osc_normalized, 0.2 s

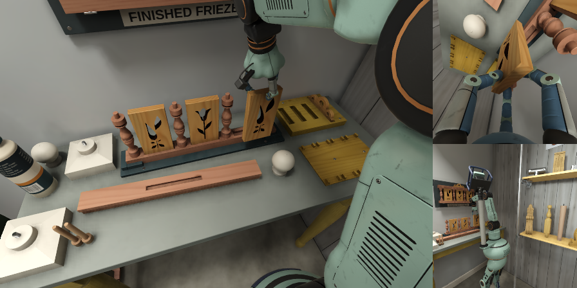R 469 -86 221, 9 -30 -95, 100 5 8, 35, tips 0 -12 147, 25 20 147, -25 21 147. Base. Head -17 49. Camera 44 188 560, 63 -19 -75, -29 -96 0

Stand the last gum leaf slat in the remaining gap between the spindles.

[0.164, 0.035, -0.042, 0.003, -0.003, -0.045, 0.71, 0.000, 0.000, 0.000, 0.000, 0.000, 0.000, 0.000, 0.000, 0.000, 0.000, 0.000, 0.000, 0.000, 0.000]
